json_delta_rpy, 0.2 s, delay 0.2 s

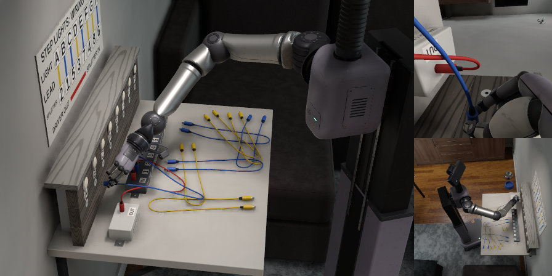R 644 -123 101, 65 -5 -76, 35 91 23, 3, tips 12 28 104, 14 49 106, 6 37 55, -9 35 49. Base. Camera 782 1289 1213, -23 -79 -57, -96 27 2

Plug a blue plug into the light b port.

{"arm": {"position": {"x": 3.2, "y": -1.7, "z": -0.6}, "grip": 0.00}}
